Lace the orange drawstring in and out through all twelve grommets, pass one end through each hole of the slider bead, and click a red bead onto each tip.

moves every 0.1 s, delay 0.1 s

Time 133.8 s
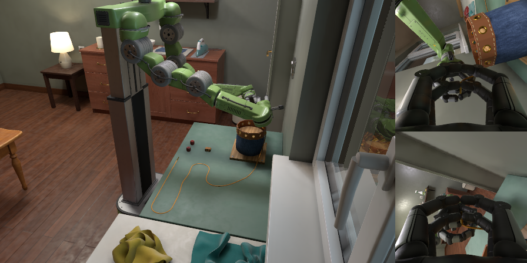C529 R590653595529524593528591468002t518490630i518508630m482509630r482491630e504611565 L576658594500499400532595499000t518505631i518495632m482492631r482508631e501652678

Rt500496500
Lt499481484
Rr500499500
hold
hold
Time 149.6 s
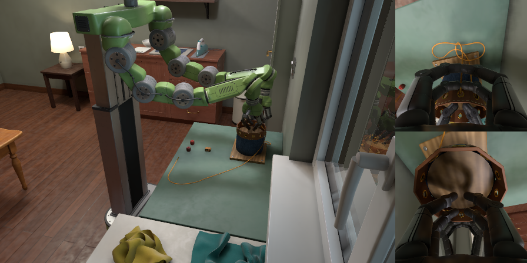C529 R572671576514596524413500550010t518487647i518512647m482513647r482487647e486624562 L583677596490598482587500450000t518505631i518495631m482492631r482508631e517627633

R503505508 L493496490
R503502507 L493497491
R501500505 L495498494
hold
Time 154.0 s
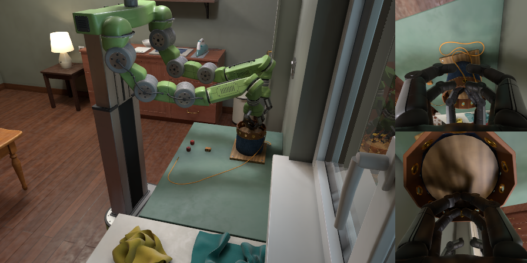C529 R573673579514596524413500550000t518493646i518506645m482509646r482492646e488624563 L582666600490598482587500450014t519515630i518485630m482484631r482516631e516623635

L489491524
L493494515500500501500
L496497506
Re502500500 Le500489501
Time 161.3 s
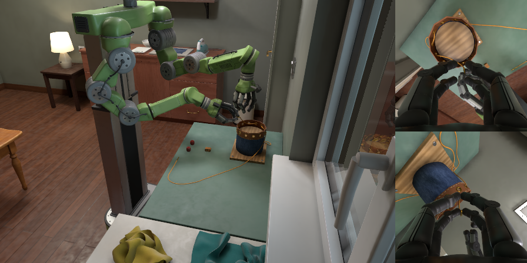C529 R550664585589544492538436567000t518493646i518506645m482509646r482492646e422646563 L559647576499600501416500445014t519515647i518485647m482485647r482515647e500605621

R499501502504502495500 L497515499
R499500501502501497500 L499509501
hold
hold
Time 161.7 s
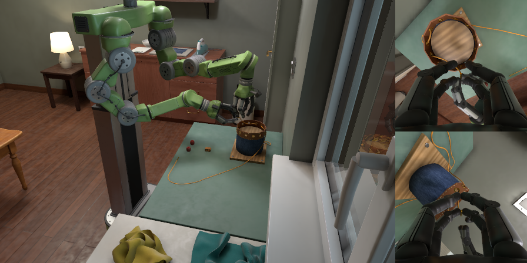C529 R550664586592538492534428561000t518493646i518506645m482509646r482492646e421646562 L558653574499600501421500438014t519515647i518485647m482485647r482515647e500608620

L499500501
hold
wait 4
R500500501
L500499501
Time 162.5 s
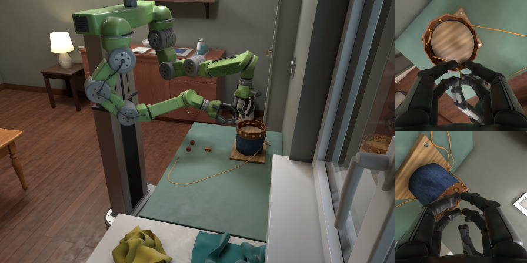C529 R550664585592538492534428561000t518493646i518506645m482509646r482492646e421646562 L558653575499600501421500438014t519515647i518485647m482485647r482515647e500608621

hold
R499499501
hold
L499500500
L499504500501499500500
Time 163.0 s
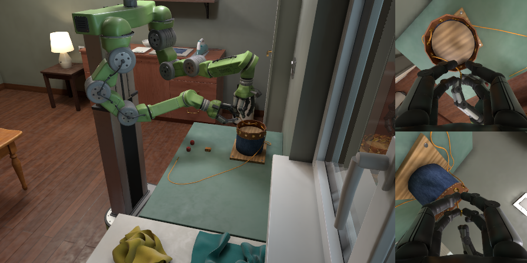C529 R550664586592538492534428561000t518493646i518506645m482509646r482492646e421646562 L558653575499600501421500438014t519515647i518485647m482485647r482515647e500608621

L499509499
L499511499501499501500
L499510500
L499508501
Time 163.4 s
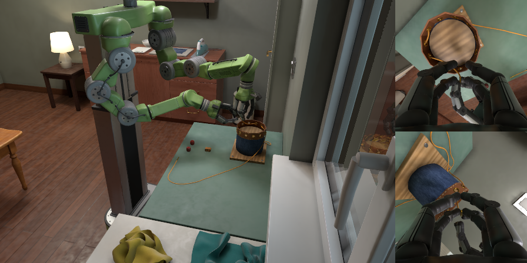C529 R550664586592538492534428561000t518493646i518506645m482509646r482492646e421646562 L558656574498600502422500437014t519515647i518485647m482485647r482515647e500610620

L498509501
L499505501
L499502501
hold
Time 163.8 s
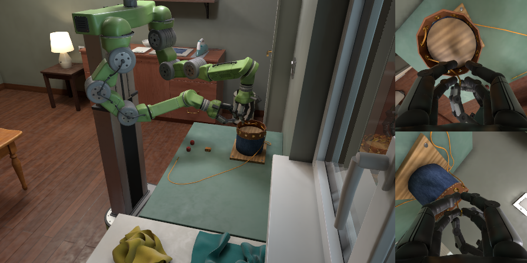C529 R550664586592538492534428561000t518493646i518506645m482509646r482492646e421646562 L558659574498600502422500437014t519515647i518485647m482485647r482515647e500611620

hold
Lt500497500i500503500m500503500r500497500
Lt500494500i500506500m500505500r500494500
Lt500494500m500505500
Lt500494500i500506500m500506500r500494500
Lt500494500i500506500m500506500r500494500
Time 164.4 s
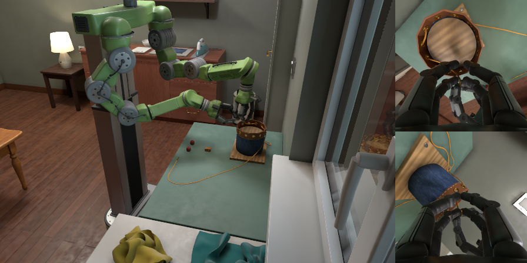C529 R550664586592538492534428561000t518493646i518506645m482509646r482492646e421646562 L558660574498600502422500437004t519510647i518490647m482489647r482510647e500612620

Lt500494500i500506500m500506500r500494500
Lt500494499i500506499m500501499r500499499
Lt500497498i500504498m500505498r500495498
Lt500493497i500510496m500511496r500489496
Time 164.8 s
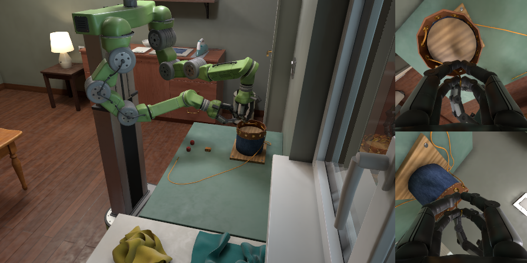C529 R550664586592538492534428561000t518493646i518506645m482509646r482492646e421646562 L558659574498600502422500437000t519505648i518493648m482491648r482508648e500612620

Lt500490495i500515493m500516494r500484494
Lt500488495i500517492m500518492r500482492
hold
hold
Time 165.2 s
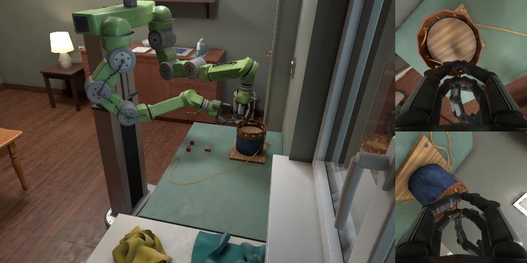C529 R550664586592538492534428561000t518493646i518506645m482509646r482492646e421646562 L558660574498600502422500437000t519504647i518493648m482491648r482507648e500612620

Rt500501500i500499500m500497499r500503499
Rt500497500i500503500m500501499r500499499
Rt500493501i500507501m500505500r500494500
Rt500493501i500508501m500506500r500494500
Rr500494501
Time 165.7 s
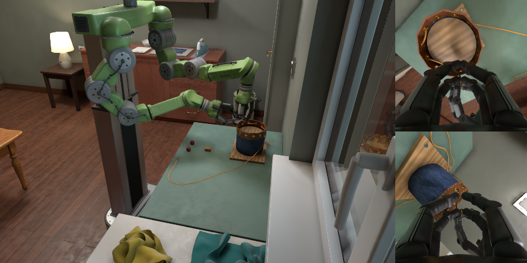C529 R550664586592538492534428561006t518488646i518510646m482511646r482489646e421646562 L558660574498600502422500437000t519504647i518493648m482491648r482507648e500612620

Rt500498500r500497500
Rr500499500
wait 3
R494499503
R486499507
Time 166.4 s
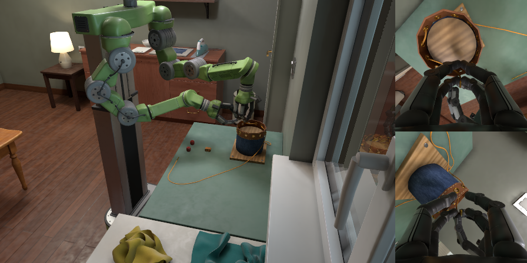C529 R550664586592538492534428561014t518485647i518515647m482515646r482485646e421646562 L558660574498600502422500437000t519504647i518493648m482491648r482507648e500612620

R483498509500500499500
R484499508
R490499505
R495500502
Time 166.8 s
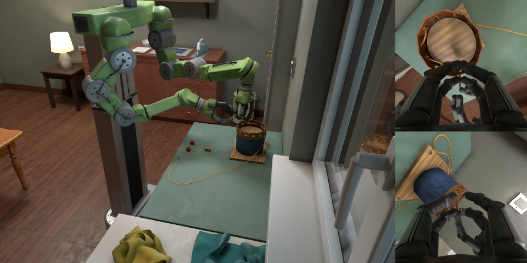C529 R544664589593537492534428561014t518485647i518515647m482515646r482485646e417646560 L558659574498600502422500437000t519504647i518493648m482491648r482507648e500612620

hold
hold
hold
hold
Rt500497501i500503501m500503501r500497501
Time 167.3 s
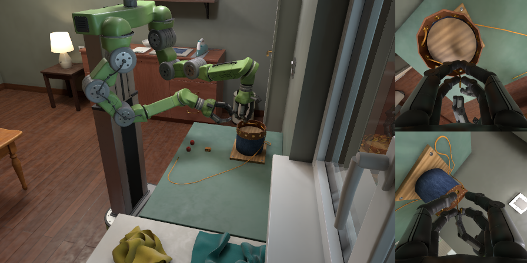C529 R544664589593537492534428561014t518485647i518515647m482515646r482485646e417646560 L558660574498600502422500437000t519504647i518493648m482491648r482507648e500612620

Rt500483505i500517505m500517505r500483505
Rt500463505i500538505m500538505r500462505
Rt500453500i500550499m500550500r500450500
Rt500459495i500543495m500543495r500458495
hold
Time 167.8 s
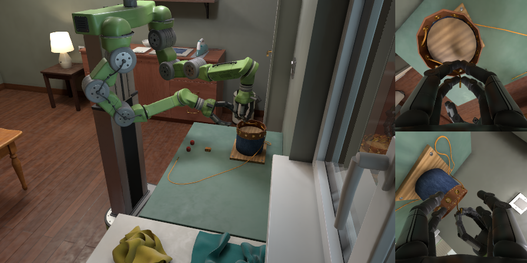C529 R544664589593537492534428561065t518459652i518540653m482540652r482460652e417646560 L558660574498600502422500437000t519504647i518493648m482491648r482507648e500612620

Rt500489497
Rr500496499
hold
hold
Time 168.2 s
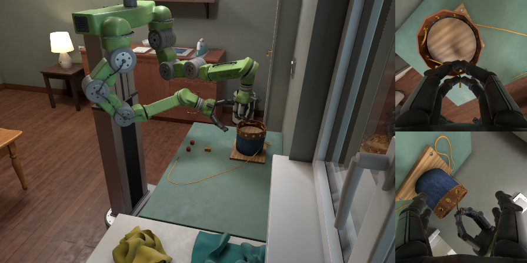C529 R544664589593537492534428561126t518426647i518574647m482574647r482427647e417646560 L558660574498600502422500437000t519504647i518493648m482491648r482507648e500612620

hold
hold
Rt500505500i500496500m500495500r500504500 L500496500500502499500
Rt500511500i500490500m500490500r500510500 L501494500500504499500
Rt500512500i500489500m500488500r500511500 L502493500500506500500
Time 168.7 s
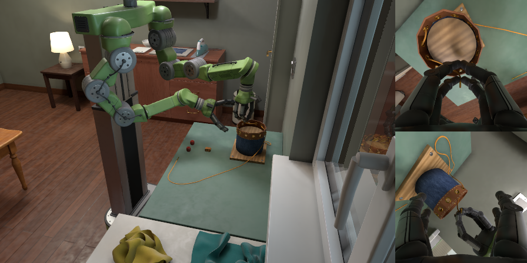C529 R544664589593537492534428561126t518426647i518574647m482574647r482426647e417646560 L558660574498600502422500437000t519504647i518493648m482491648r482507648e500612620

Rt500510500i500490500m500489500r500511500 L503493501500506500500
Rt500507500i500490500m500489500r500510500 L504492501501508500500
Rt500505500i500490500m500489500r500511500 L504493500501510500500
Rt500505500i500490500m500489500r500510500 L505493500502511500500
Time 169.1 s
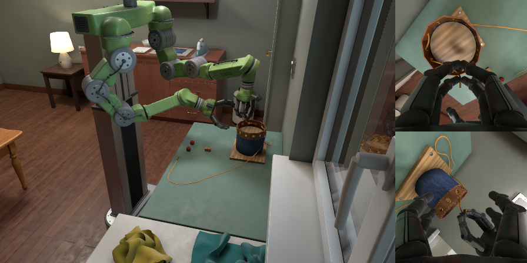C529 R544664589593537492534428561102t518441647i518559647m482558647r482441647e417646560 L560656574499600503416501445000t519504647i518493648m482491648r482507648e501610619

Rt500506499i500490499m500489498r500511499 L506493500502512500500
Rt500507500i500490498m500488494r500511496 L506495500502512500500
Rt500508500i500489493m500488489r500511491 L506498500503513500500
Rt500508499i500488487m500487486r500513485 L506500500505514501500
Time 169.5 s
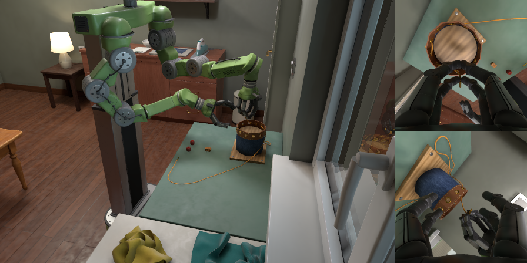C529 R544664589593537492534428561082t518448647i518547646m482543645r482455646e417646560 L563654574499600506408501460000t519504647i518493648m482491648r482507648e504608617

Rt500509496i500488486m500489490r500512488 L506501500505514501500
Rt500509492i500489490m500490494r500511492e501499500 L506503500505513501500e508502491
Rt500509489i500489496m500491499r500510498 L506505500505512501500
Rt500511488i500490499m500489499r500510499 L505506500505511501500
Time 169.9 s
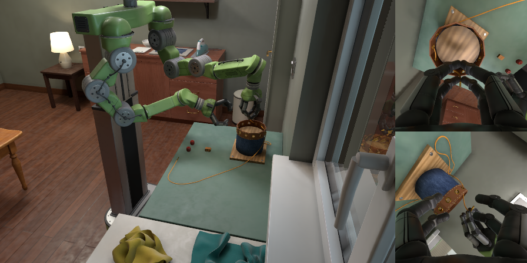C529 R544664589593537492534428561055t518460643i518531632m482528631r482471631e417646560 L566655574499599513402502479000t519504647i518493648m482491648r482507648e507607614

Rt500510492i500488500m500489500r500512500 L504507500505510501500
Rt500508496i500495500m500494500r500505500 L503508500505509501500
R500500501501500500500t500506499i500495500m500496500r500505500 L503508500504507501500
R505500504505501500500t500505500i500496500 L502509500503505500500
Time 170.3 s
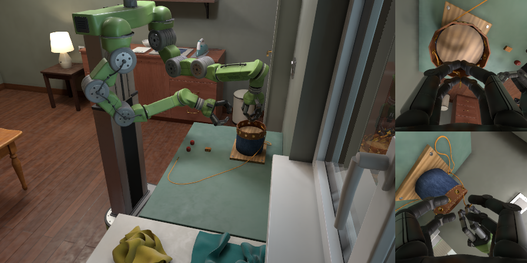C529 R544664589593537492534428561031t518472631i518519631m482517631r482482631e417646560 L568658574499598521400501493000t519504647i518493648m482491648r482507648e510607610

R512502508509503499500t500507500 L501510501502503500500
R521503513515505497500t500507500 L500511501501502500500
R528504517519506496500t500506500 L501511502
R534505521524506495500t500501499i500499499m500499499r500501499 L500511502500501500500
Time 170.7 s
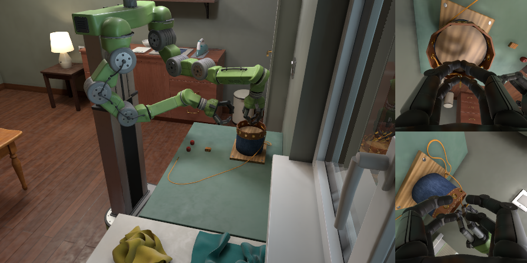C529 R549665592593536493535421550019t518480631i518515631m482515631r482485631e421647562 L569662574500597524400500498000t519504647i518493648m482491648r482507648e510609609

R537506523527506494500t500502498i500496498m500496498r500505498 L499510502
R535506521526506493500t500502500i500500499m500499500r500501500 L499510502
R530506518523505493500t500502499i500498499m500498499r500502499 L499510502
R521508509516503495500t500501501i500502501m500502501r500498501 L498509502
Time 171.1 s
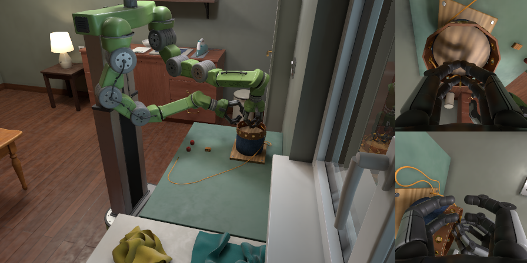C529 R564667600595530496531406516014t518484630i518513630m482513630r482487630e434650569 L569667575500597524400500499000t519504647i518493648m482491648r482507648e510612609

R513511500510501497500r500498501 L498508501
R505512492505501498500 L498507501
R500510490502500499500 L498506500
R499506493 L499504500
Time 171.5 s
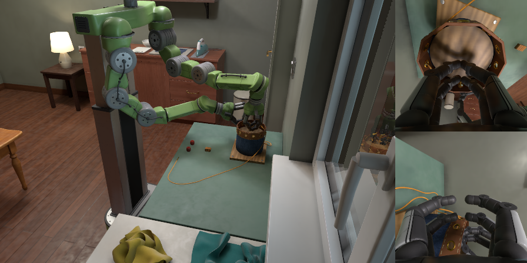C529 R571671601597526497526403499014t518485631i518515630m482515630r482486631e440653571 L569671575500597524400500499000t519504647i518493648m482491648r482507648e510614609

R499503497
L499499501
hold
L499500501
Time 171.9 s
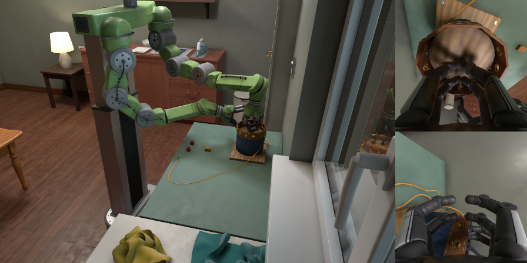C529 R571673599597526498526403499014t518485631i518515630m482515630r482485631e439653570 L569672575500597524400500499000t519504647i518493648m482491648r482507648e510615609

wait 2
R499500500
hold
L498499501
hold
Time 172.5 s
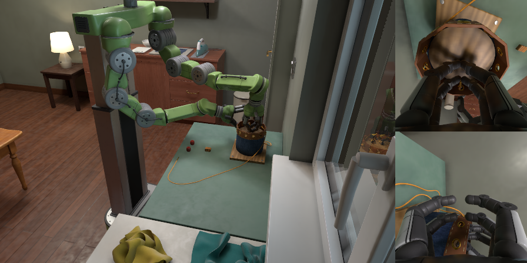C529 R570673599597526498526403499014t518485631i518515630m482515630r482485631e439653570 L569672575500597524400500499000t519504647i518493648m482491648r482507648e510615609

hold
R499499500
L499499501
L498499504
R499500499 L498499507500500499500
R498501494 L498500509
